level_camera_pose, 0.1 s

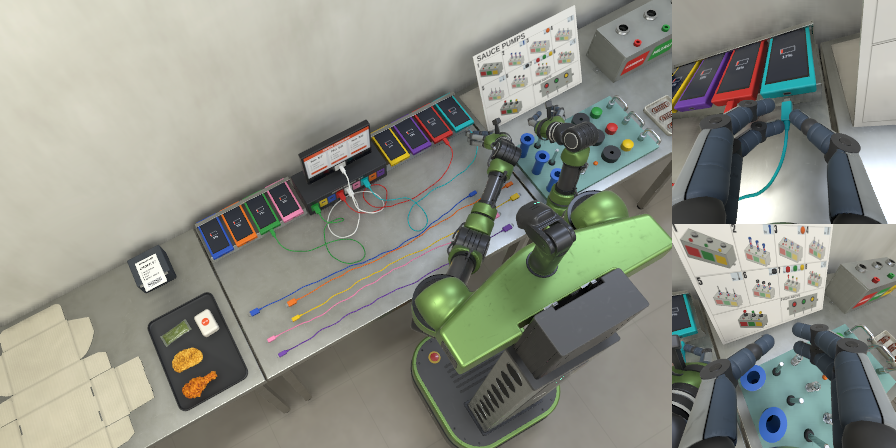R 523 1609 1137, 13 52 84, 96 -27 3, 20, tips 0 -19 145, 12 17 146, -12 18 146. L 317 1784 1188, -57 50 65, 82 37 44, 9, tips 0 15 147, 12 -18 147, -12 -6 142. Base. Camera 2608, -9 90 43, 100 10 0
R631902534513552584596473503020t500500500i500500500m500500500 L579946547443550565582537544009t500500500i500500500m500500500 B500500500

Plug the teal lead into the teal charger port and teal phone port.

R631902534513553584596473503019t500499500i500499500 L579946547444550566583536544000t500487495m500524482
